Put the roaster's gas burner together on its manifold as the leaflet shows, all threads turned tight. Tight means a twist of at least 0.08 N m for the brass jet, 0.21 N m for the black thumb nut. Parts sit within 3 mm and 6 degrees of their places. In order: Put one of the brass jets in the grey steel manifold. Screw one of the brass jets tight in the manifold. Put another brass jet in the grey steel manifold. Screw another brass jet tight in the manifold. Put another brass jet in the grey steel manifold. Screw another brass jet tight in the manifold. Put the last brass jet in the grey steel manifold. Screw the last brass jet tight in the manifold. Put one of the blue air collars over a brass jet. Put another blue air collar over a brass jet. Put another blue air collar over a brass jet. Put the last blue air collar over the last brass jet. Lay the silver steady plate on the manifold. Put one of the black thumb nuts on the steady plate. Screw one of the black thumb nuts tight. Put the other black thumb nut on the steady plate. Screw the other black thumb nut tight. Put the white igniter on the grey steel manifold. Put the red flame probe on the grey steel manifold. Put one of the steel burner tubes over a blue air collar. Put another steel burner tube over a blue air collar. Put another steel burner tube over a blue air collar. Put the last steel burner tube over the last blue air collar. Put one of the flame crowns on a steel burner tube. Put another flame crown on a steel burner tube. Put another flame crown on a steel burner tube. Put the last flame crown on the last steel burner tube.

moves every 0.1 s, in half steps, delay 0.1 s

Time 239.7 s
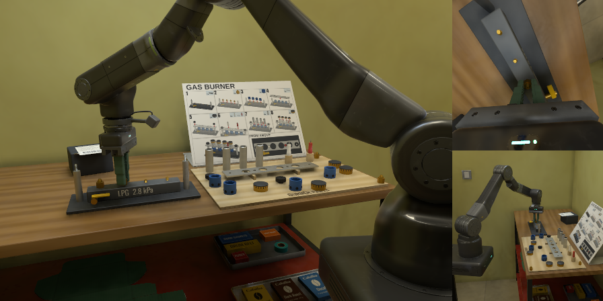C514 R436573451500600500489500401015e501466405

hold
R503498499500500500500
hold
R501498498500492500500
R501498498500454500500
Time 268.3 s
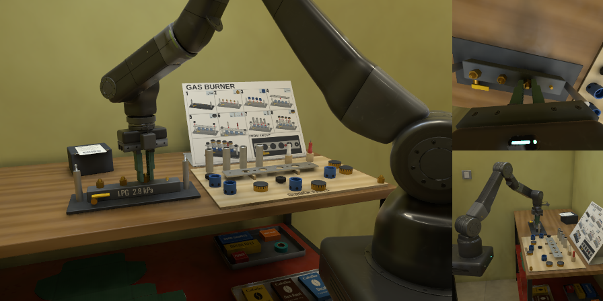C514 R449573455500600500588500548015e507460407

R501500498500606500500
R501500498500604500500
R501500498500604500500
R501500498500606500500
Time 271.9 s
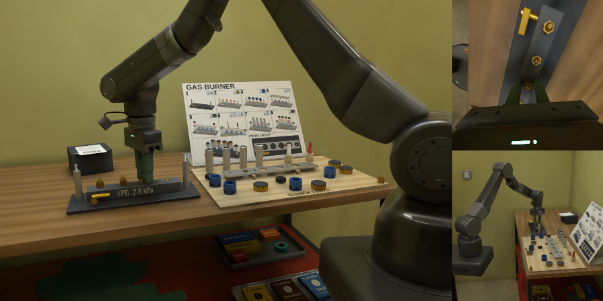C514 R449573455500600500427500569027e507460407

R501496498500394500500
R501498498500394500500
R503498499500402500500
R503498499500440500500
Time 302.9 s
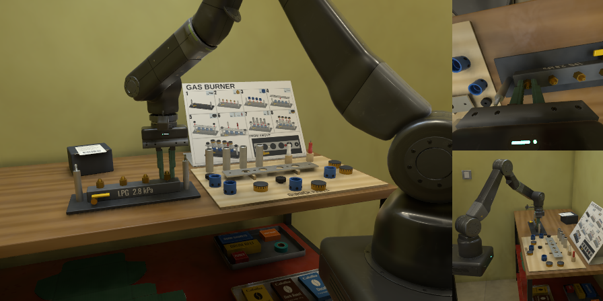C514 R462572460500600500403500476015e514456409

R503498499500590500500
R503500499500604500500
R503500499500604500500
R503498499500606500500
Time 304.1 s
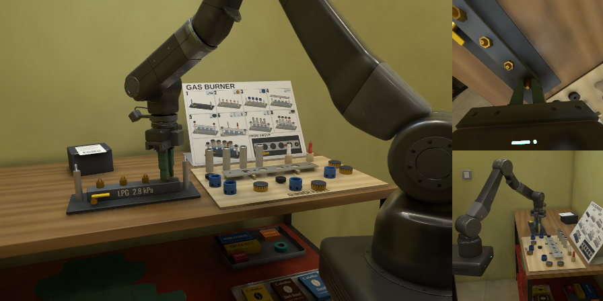C514 R462572460500600500541500591015e514456409

R503500499500606500500
R503498499500606500500
R503498499500606500500
R503498499500606500500
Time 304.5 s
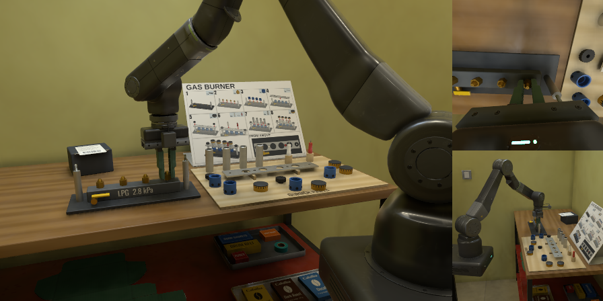C514 R462573459500600500594500533015e514456409

R503498499500606500500
R503498499500604500500
R503498499500604500500
R503498499500606500500
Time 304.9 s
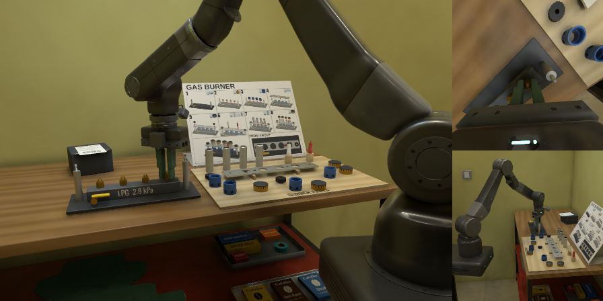C514 R462573459500600500589500455015e514456409

R503498499500606500500
R503500499500606500500
R503500499500606500500
R503498499500606500500
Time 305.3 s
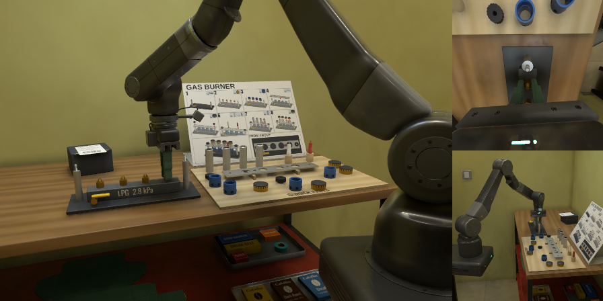C514 R461573460500600500529500404015e514456409

R503498499500598500512
R503498499500560500500
R503498499500520500500
hold
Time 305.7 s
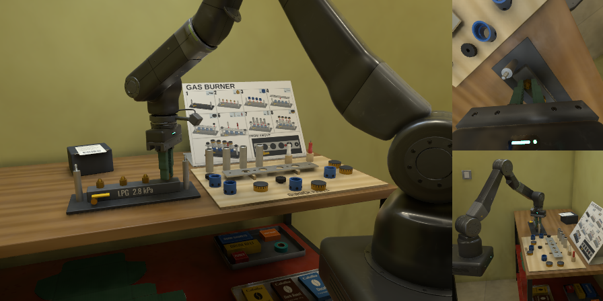C514 R462573460500600500473500404023e514456409

R501498498500492500500
R501500498500456500500
R501500498500416500500
R501498498500396500500
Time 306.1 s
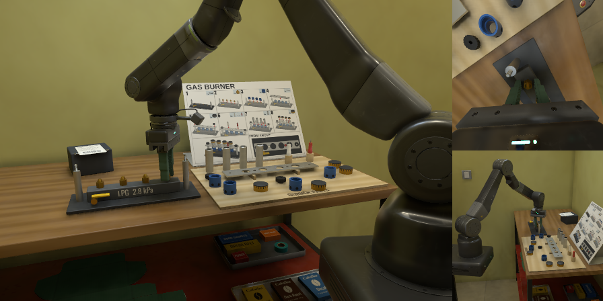C514 R462573460500600500495500400027e514456410

R501498498500394500500
R503498499500394500500
R503498499500394500500
R503498499500394500500
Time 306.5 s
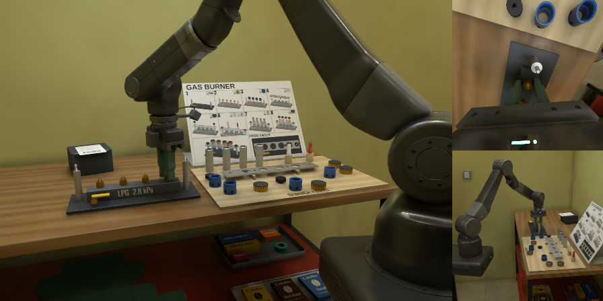C514 R462573460500600500569500428027e514456409

R501498498500396500500
R501498498500396500500
R501498498500394500500
R503498499500394500500
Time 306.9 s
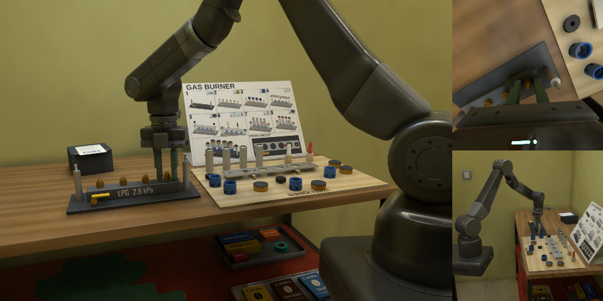C514 R462573460500600500600500499027e514456409

R503498499500394500500
R501498498500394500500
R501498498500396500500
R501498498500396500500
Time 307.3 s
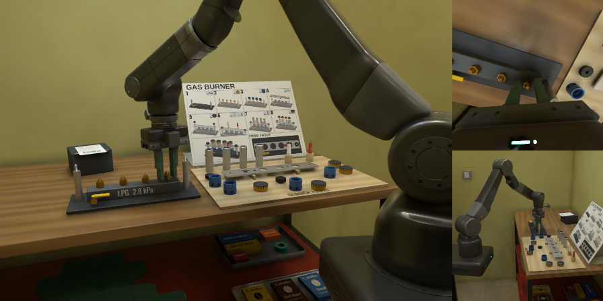C514 R462573460500600500570500572027e514456409

R503498499500394500500
R503500499500394500500
R503500499500394500500
R501498498500394500500
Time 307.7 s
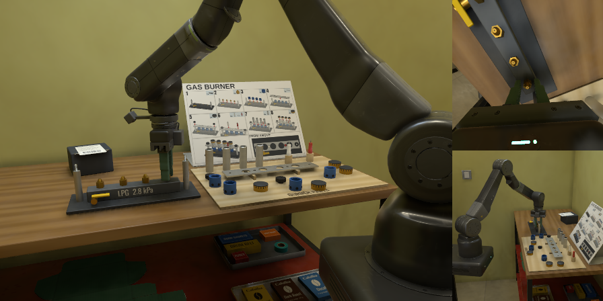C514 R462573460500600500497500600027e514456410

R501498498500394500500
R501498498500396500500
R503498499500396500500
R503498499500394500500
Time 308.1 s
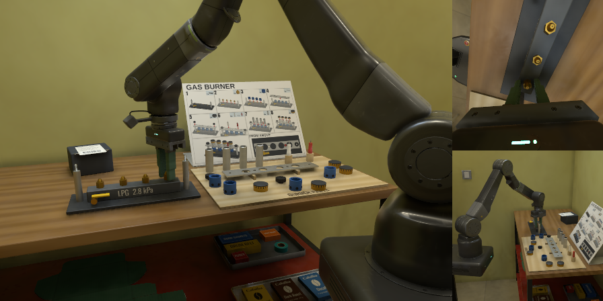C514 R462573460500600500419500559027e514456410

R501498498502394501500
R501498498502394501500
R502498497500402500500
R503498499500440500500
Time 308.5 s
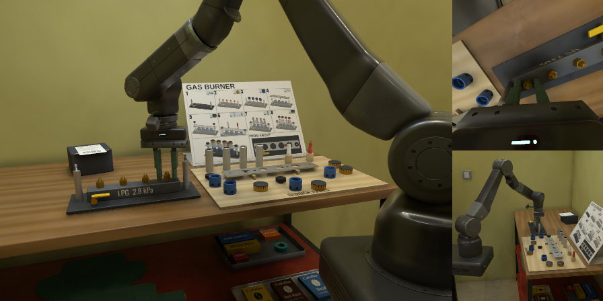C514 R462573460500600500400500493027e514456409

R503498499500480500500
hold
R501498498500500500482
hold
hold
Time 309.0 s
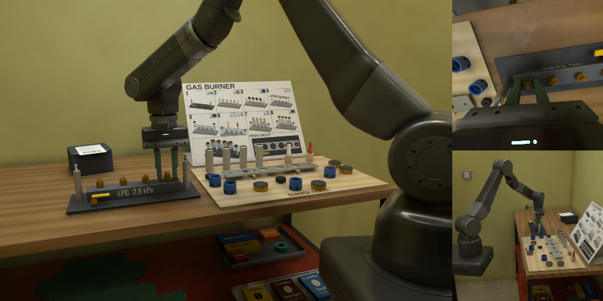C514 R462573460500600500403500476027e514456409

hold
hold
hold
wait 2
R503498499500544500500
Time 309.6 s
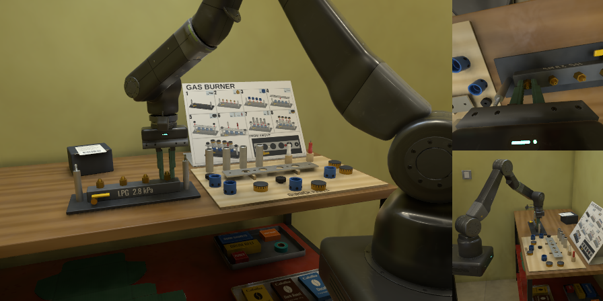C514 R462573460500600500403500476015e514456409

R503500499500590500500
R503500499500604500500
R503500499500604500500
R503500499500606500500
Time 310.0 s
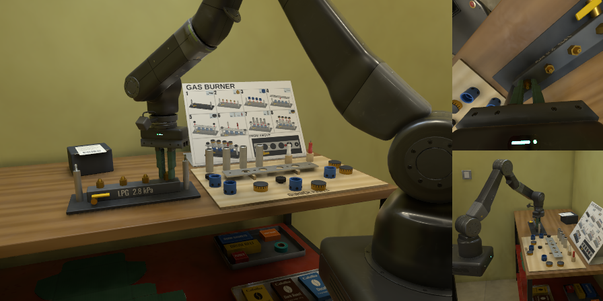C514 R462573460500600500407500538015e514456409

R503498499502606501500
R503498499502606501500
R503498499500606500500
R503498499500606500500
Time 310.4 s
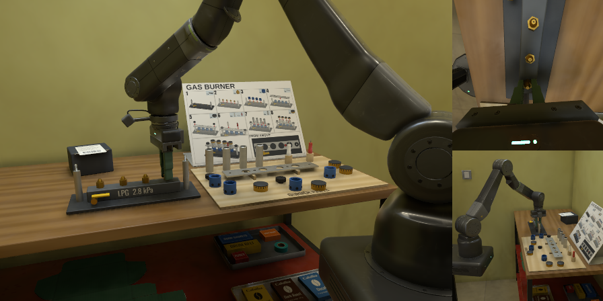C514 R462573460500600500463500593015e514456409

R503500499500606500500
R503500499500604500500
R503500499500604500500
R503500499500606500500
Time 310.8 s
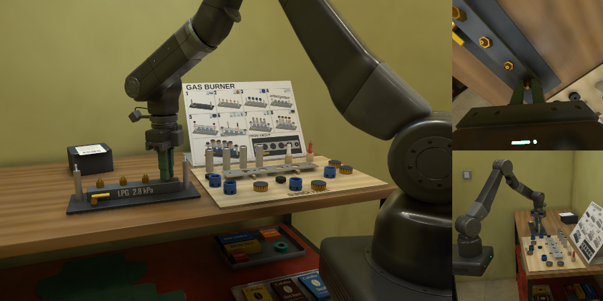C514 R462573460500600500541500591015e514456409

R503500499500606500500
R503500499500606500500
R503498499500606500500
R503498499500606500500
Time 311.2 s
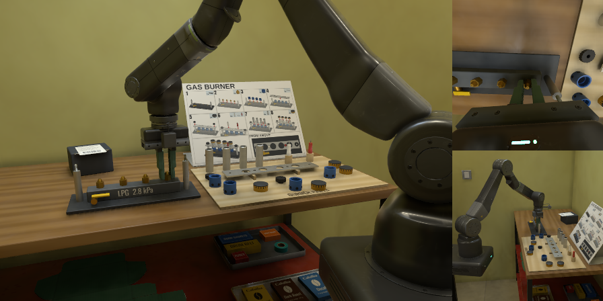C514 R462573460500600500594500533015e514456409

R503498499500606500500
R503498499500604500500
R503500499500604500500
R503500499500606500500
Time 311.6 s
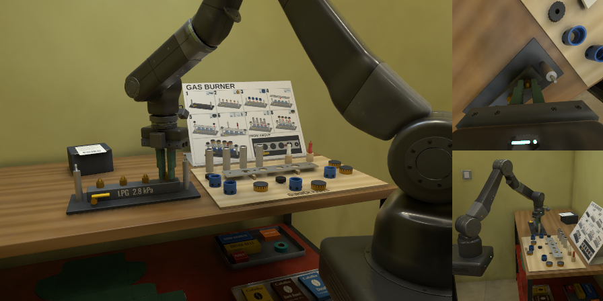C514 R462573460500600500584500446015e514456410

R503500499500606500500
R503500499500606500500
R503500499500606500500
R503500499500606500500
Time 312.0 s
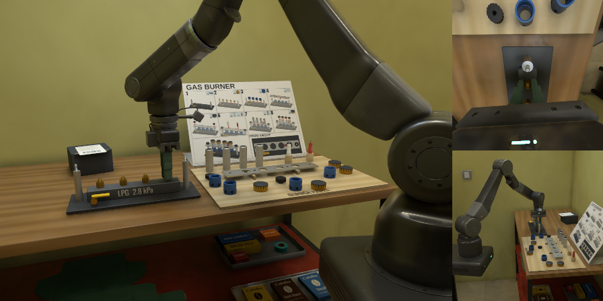C514 R462573460500600500529500404015e514456410

R503498499500598500512
R503498499500560500500
R503498499500520500500
hold
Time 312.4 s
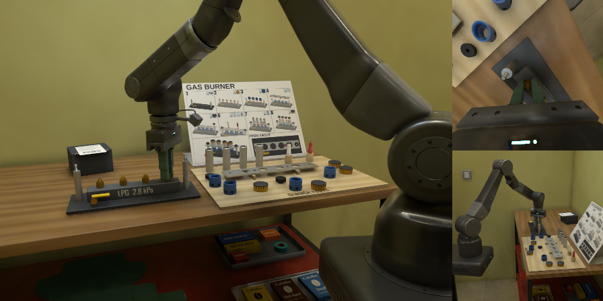C514 R462573460500600500473500404015e514456409

hold
hold
R501498498500492500500
R501500498500456500500
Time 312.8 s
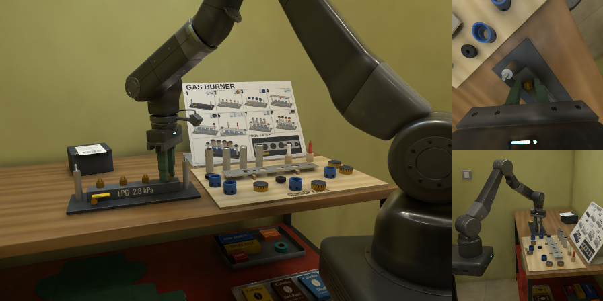C514 R462573460500600500473500404027e514456410

R501500498500416500500
R501498498500398500500
R501498498500394500500
R501498498500394500500
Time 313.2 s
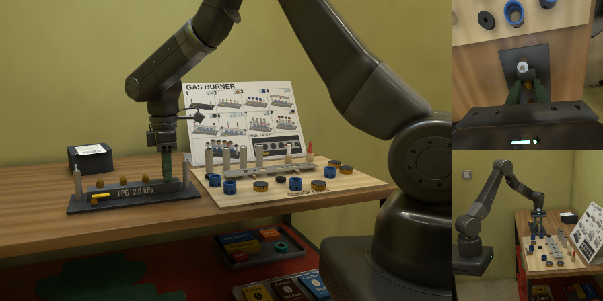C514 R462573460500600500535500406027e514456410

R503498499500394500500
R503498499500394500500
R503498499500394500500
R501498498500396500500
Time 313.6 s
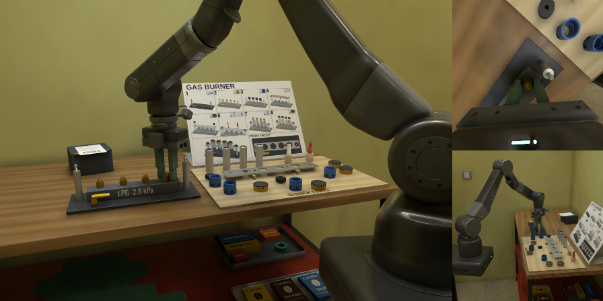C514 R462573460500600500592500460027e514456409

R501498498500396500500
R501498498500394500500
R503498499500394500500
R503498499500394500500
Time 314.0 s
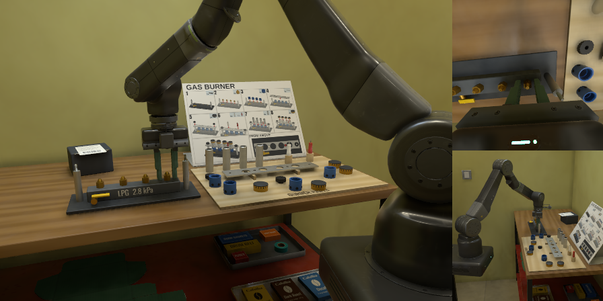C514 R462573460500600500588500548027e514456409

R503498499500394500500
R501498498500394500500
R501498498500396500500
R501498498500396500500
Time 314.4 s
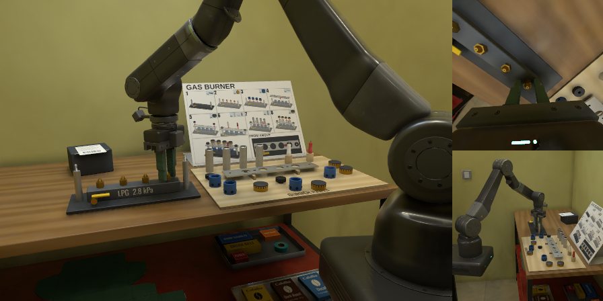C514 R462573460500600500527500596027e514456409

R503498499500394500500
R503500499500394500500
R501500498500394500500
R501498498500394500500
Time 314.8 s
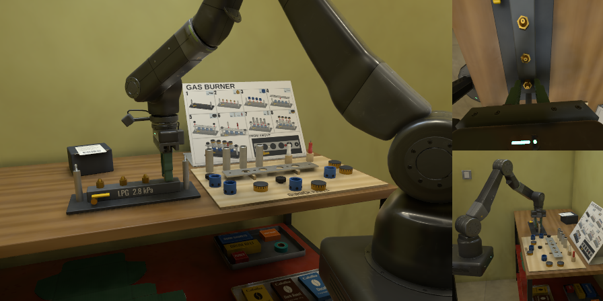C514 R462573460500600500458500591027e514456410

R501498498500394500500
R503498499500396500500
R503498499500396500500
R503498499502394501500
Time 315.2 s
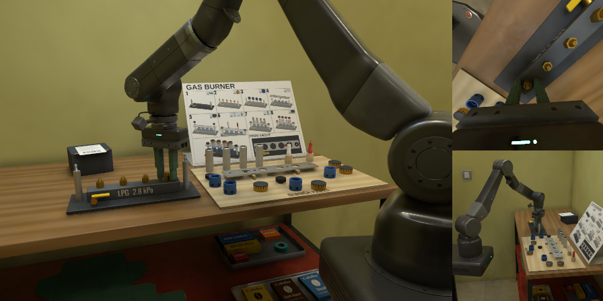C514 R462573460500600500405500532027e514456410

R501498498502402501500
R501498498500440500500
R501498498500478500500
hold
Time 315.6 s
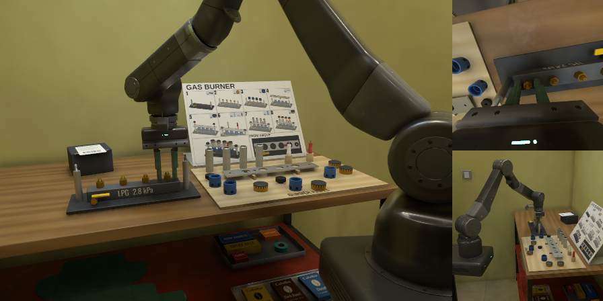C514 R462573460500600500403500476027e514456409

R503498499500500500482
hold
hold
hold
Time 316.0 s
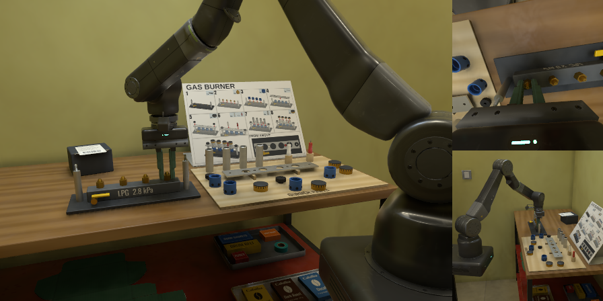C514 R462573460500600500403500475015e514456410

hold
hold
R503498499500546500500
R503498499500592500500
R503498499500606500500
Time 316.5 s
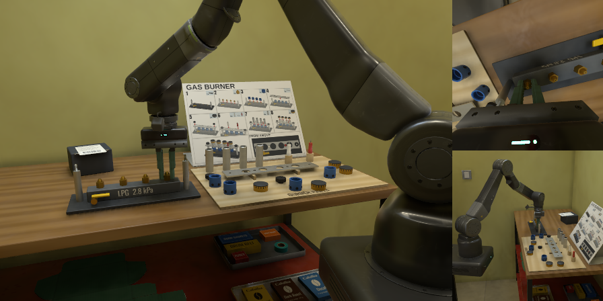C514 R462573460500600500400500499015e514456410

R501498498500606500500
R501498498500606500500
R501498498500606500500
R501498498500606500500
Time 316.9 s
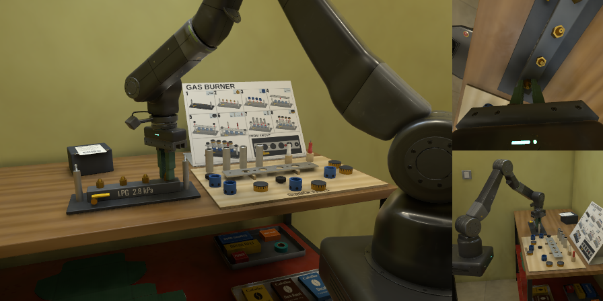C514 R462573460500600500430500572015e514456410

R503498499500606500500
R503498499500606500500
R503498499500608500500
R501498498500608500500
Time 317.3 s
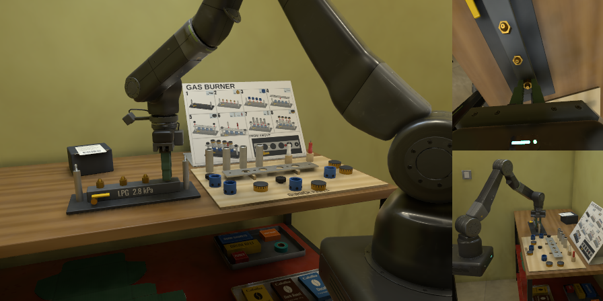C514 R462573460500600500504500600015e514456410

R501498498500606500500
R503498499500606500500
R503498499500606500500
R503498499500606500500
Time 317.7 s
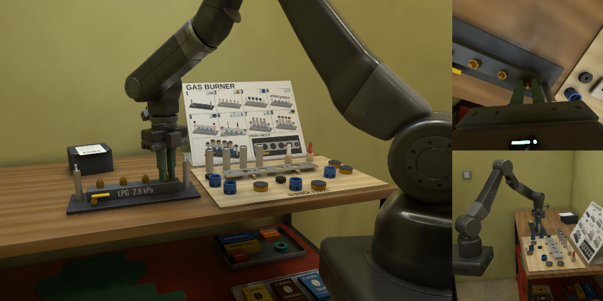C514 R462573459500600500576500565015e514456410

R503498499500606500500
R503498499500606500500
R503498499500608500500
R503498499500608500500
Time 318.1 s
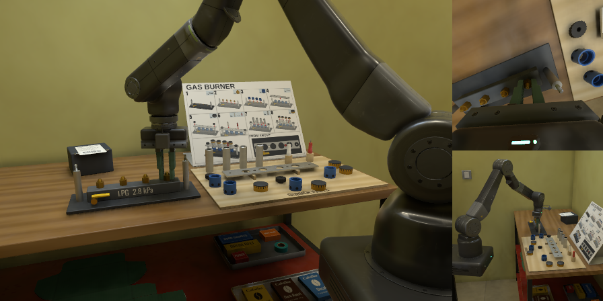C514 R462573459500600500600500490015e514456410

R503498499500606500500
R503498499500606500500
R503498499500602500500
R503498499500576500500
